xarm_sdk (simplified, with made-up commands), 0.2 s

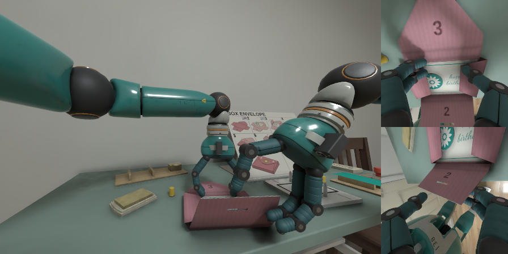R 400 -55 78, -15 64 -76, 17 -74 -65, 67, tips 0 -42 142, 12 42 143, -12 41 143. L 549 -2 19, -10 0 -100, 8 -100 -1, 65, tips 0 41 141, 12 -41 142, -12 -40 142. Base. Head 9 0. Camera 185 14 191, 99 15 0, 15 -99 0
right.set_servo_cartesian([400.5, -55.2, 77.8, -139.2, 0.5, 13.1])
right.set_gripper_position(449)
right.move_thumb(0.0, -41.9, 142.2)
right.move_index(11.5, 42.1, 142.9)
right.move_middle(-11.5, 41.4, 143.1)
left.set_servo_cartesian([549.0, -1.8, 19.5, -179.4, 5.6, 4.7])
left.set_gripper_position(436)
left.move_thumb(0.0, 41.3, 140.9)
left.move_index(11.5, -40.6, 142.0)
left.move_middle(-11.5, -40.4, 142.0)
base.move(0.0, 0.0, 0.0)
head.move(8.9, 0.1)

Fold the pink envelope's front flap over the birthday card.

right.set_servo_cartesian([430.7, -44.5, 87.6, -140.7, -3.4, 13.1])
right.set_gripper_position(447)
right.move_thumb(0.0, -42.0, 142.1)
right.move_index(11.5, 40.4, 143.5)
right.move_middle(-11.5, 42.0, 142.9)
left.set_servo_cartesian([548.0, 1.0, 11.1, -178.2, 6.0, 5.0])
left.set_gripper_position(434)
left.move_thumb(0.0, 41.0, 141.8)
left.move_index(11.5, -40.2, 142.0)
left.move_middle(-11.5, -41.0, 142.1)
base.move(0.1, 0.0, 0.0)
head.move(8.8, 0.1)
